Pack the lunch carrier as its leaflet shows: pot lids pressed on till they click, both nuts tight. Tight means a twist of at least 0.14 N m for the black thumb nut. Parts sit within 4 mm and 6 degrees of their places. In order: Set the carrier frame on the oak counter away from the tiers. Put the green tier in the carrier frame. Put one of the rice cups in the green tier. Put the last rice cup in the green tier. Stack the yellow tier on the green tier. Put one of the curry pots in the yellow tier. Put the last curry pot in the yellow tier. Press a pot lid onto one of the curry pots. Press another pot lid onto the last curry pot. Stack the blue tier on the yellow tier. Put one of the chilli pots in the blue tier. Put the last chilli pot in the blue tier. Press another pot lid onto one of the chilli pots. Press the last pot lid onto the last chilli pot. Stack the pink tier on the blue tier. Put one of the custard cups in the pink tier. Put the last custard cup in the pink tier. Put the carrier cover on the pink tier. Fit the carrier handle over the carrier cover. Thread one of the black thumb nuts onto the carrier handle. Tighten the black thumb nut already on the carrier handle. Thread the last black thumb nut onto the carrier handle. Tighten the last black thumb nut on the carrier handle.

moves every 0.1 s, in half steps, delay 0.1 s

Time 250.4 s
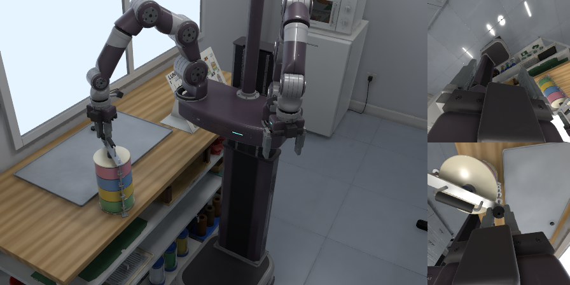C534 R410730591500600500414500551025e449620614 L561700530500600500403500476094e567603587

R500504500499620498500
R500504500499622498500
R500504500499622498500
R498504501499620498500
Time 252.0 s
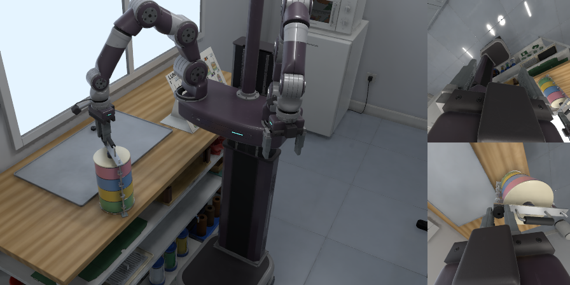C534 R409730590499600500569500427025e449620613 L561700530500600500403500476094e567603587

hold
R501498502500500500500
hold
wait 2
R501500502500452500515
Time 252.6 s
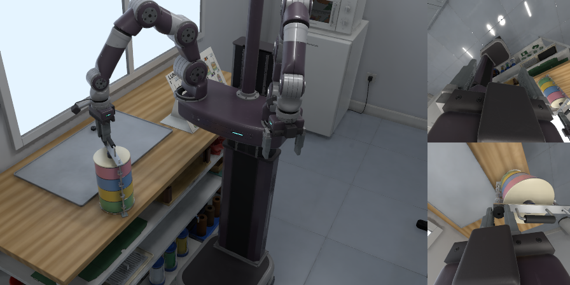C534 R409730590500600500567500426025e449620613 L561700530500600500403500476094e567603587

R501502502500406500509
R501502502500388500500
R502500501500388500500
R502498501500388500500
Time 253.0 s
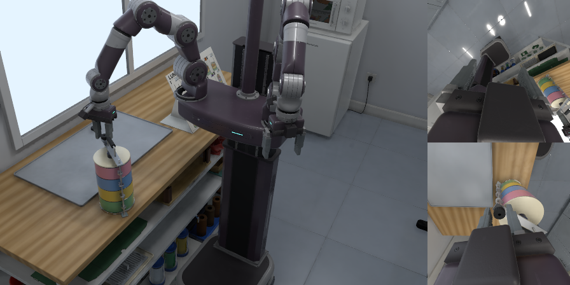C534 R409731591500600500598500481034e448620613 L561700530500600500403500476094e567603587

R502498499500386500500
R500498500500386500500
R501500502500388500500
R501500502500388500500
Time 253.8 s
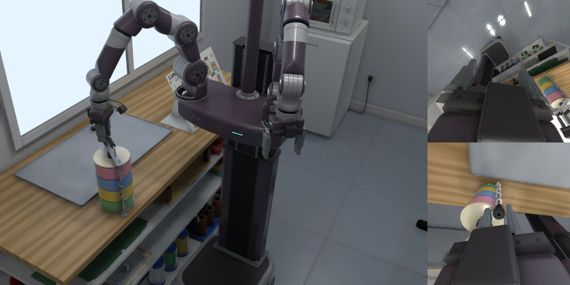C534 R409731591500600500508500600034e449620613 L561700530500600500403500476094e567603587

R500498500501388502500
R500500500501388502500
R502500501500388500500
R502498501500388500500
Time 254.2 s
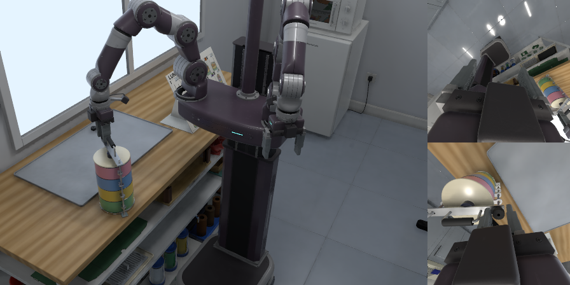C534 R409731591499600500431499572034e449620613 L561700530500600500403500476094e567603587

R502498499500386500500
R502498499501386502500
R501498502501388502500
R501498502500388500500
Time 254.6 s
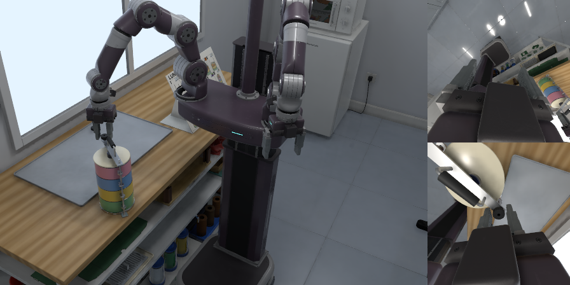C534 R409731590499600500400499497034e449620613 L561700530500600500403500476094e567603587

R501500502500386500500
R502500501501386502500
R502498501501388502500
R502498499500388500500
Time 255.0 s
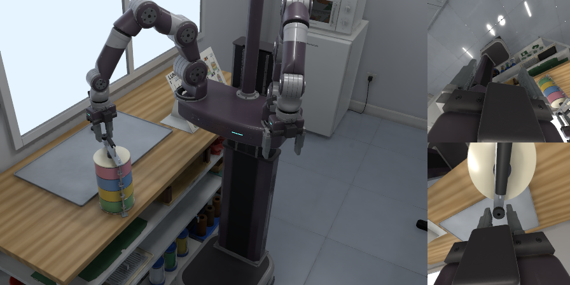C534 R409731591499600500435500424034e448620613 L561700530500600500403500476094e567603587

R500498500498386501500
R501498502498386501500
R501498502500394500500
R502498501500434500500
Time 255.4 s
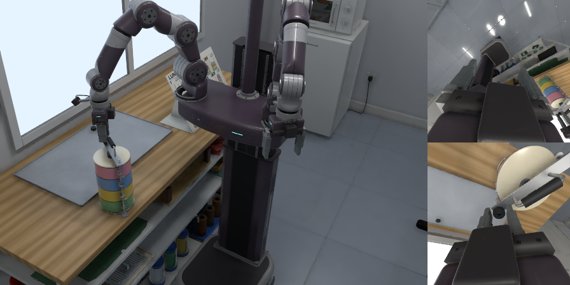C534 R409731591500600500513500401034e448620613 L561700530500600500403500476094e567603587

hold
hold
R500500500500500500500
hold
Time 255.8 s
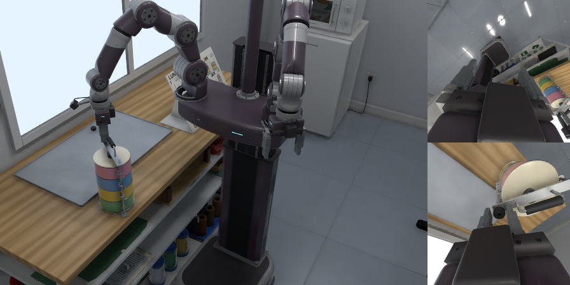C534 R409731591500600500532500405034e448620613 L561700530500600500403500476094e567603587

R502498501
R502498501
R502498501500508500488
R502498501500546500500
R505498503500590500500
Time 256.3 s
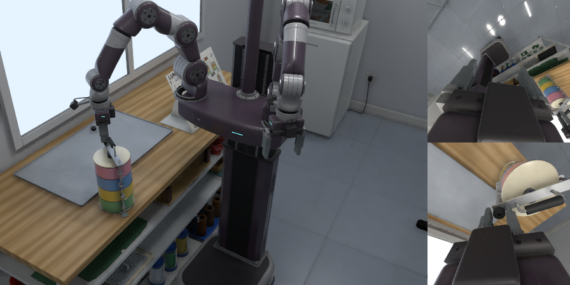C534 R409731590500600500531500405025e448620613 L561700530500600500403500476094e567603587

R505498503500610500500
R505498503502612499497
R504498501502612499500
R504498501501612498497
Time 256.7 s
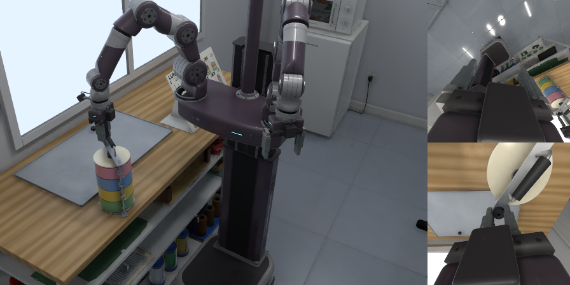C534 R409731591500600500459500409025e449620613 L560700530500600500403500476094e567603587

R504498501501614498497
R504498501502614499500
R504498501502612499500
R504498501499614498497
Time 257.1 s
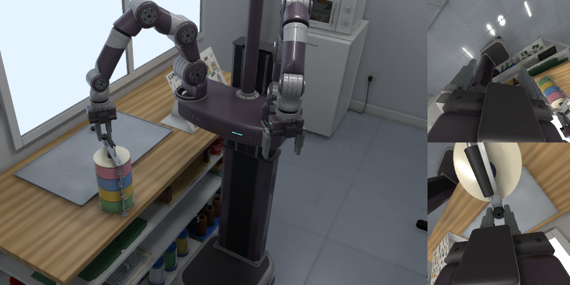C534 R409731591500600501405500470025e449620613 L560700530500600500403500476094e567603587

R504498501499614498497
R504498501499612498500
R502498501499612498497
R502498501501614498500
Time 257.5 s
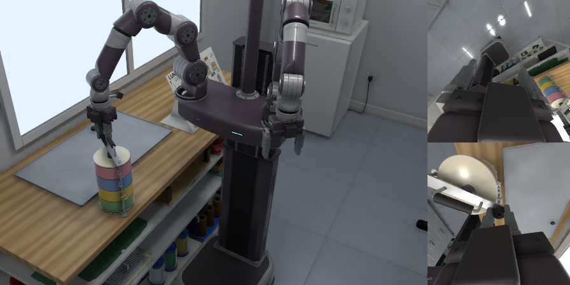C534 R410731591500600500414500551025e448620613 L560700530500600500403500476094e567603587

R502498501501614498497
R502498501500614500500
R502498501500612500497
R502498501500612500500
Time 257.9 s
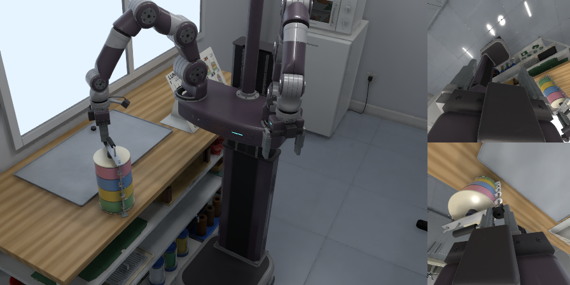C534 R410731591501600500480500598025e448620613 L561700530500600500403500476094e567603587

R502498501500614500500
R502498501502614499500
R502498501501614498500
R502498501499612498500
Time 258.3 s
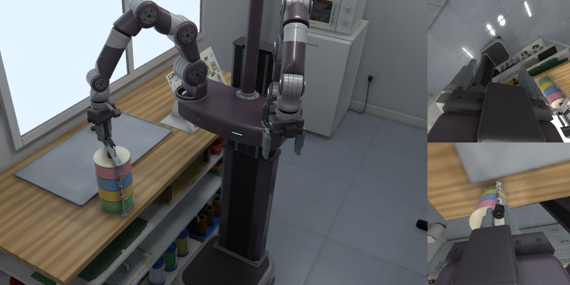C534 R410731590500600500560500580025e448620613 L561700530500600500403500476094e567603587

R502498501500614500500
R503498503502614499500
R503498503502614499500
R503500503500612500500
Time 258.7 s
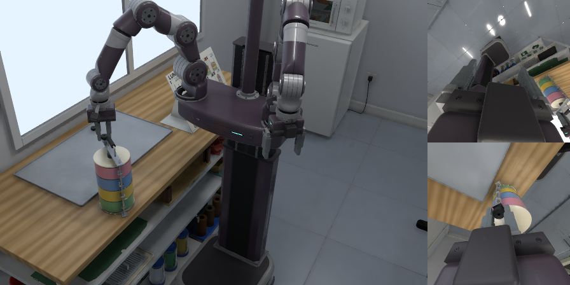C534 R410731590500600500600500509025e448620613 L561700530500600500403500476094e567603587

R503500503500612500500
R503500503501606498500
R503500503501568498500
R505498503500524500500
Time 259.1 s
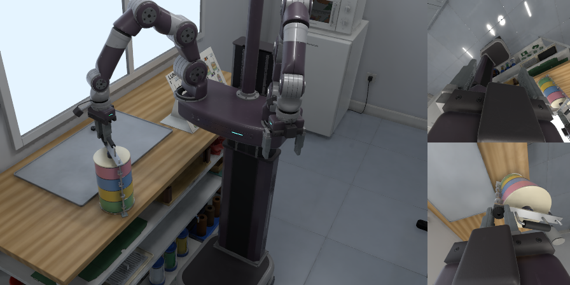C534 R409731590500600500574500433025e448620613 L561700530500600500403500476094e567603587

hold
hold
R505498503500452500509
R505498503500406500500
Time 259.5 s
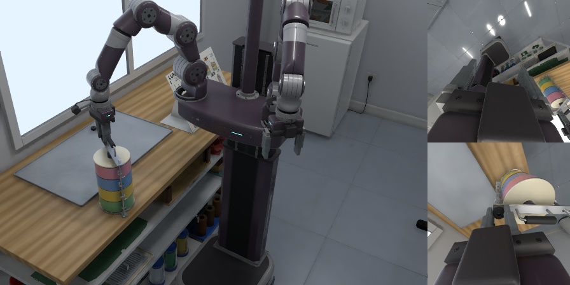C534 R409731590500600500567500425025e448620613 L560700530500600500403500476094e567603587

R502498501500386500500
R500498500501386502500
R500500500501386502500
R500500500500388500500
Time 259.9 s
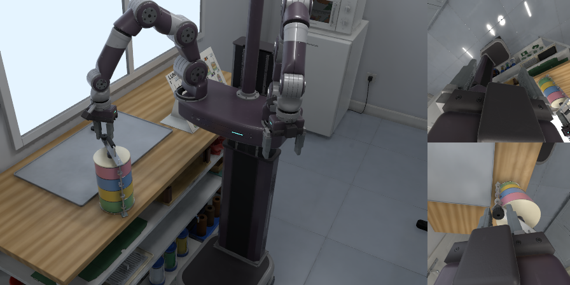C534 R410731591500600500600500491034e448620613 L561700530500600500403500476094e567603587

R500498500500388500500
R501498502498388501500
R502498501498386501500
R502498501501386502500
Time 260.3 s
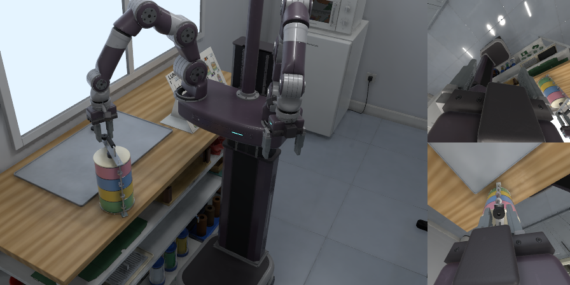C534 R410731591499600500573500568034e448620613 L561700530500600500403500476094e567603587

R502498501501386502500
R501498502500386500500
R500498500500388500500
R500500500501388502500
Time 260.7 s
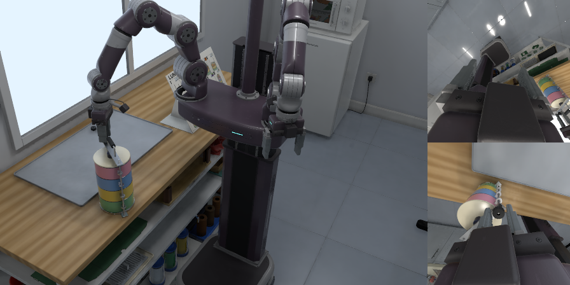C534 R410731591499600500498500600034e449620613 L561700530500600500403500476094e567603587

R502500501501386502500
R502498501501386502500
R502498501500386500500
R502498501500388500500
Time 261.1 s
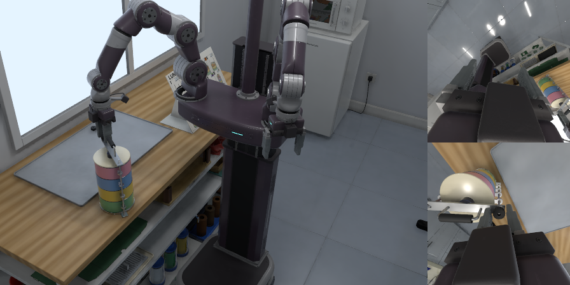C534 R410731591499600499424500565034e449620613 L561700530500600500403500476094e567603587

R500498500501388502500
R500498500501388502500
R502498501501386502500
R502498501498386501500
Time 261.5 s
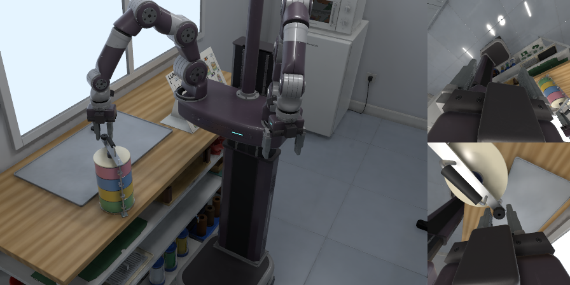C534 R410731590500600500401500488034e448620613 L561700530500600500403500476094e567603587

R502498501498388501500
R501500502501388502500
R500500500501388502500
R502498499501388502500
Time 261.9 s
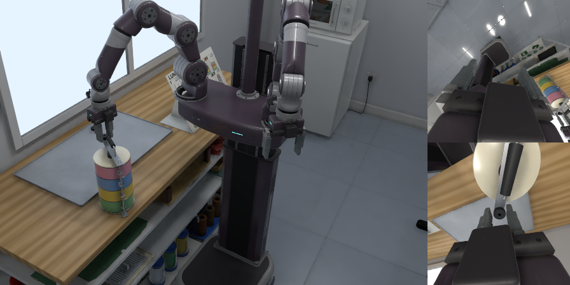C534 R410731591500600499443499418034e448620613 L561700530500600500403500476094e567603587

R502498501499386502500
R501498502498394501500
R501498502500434500500
hold
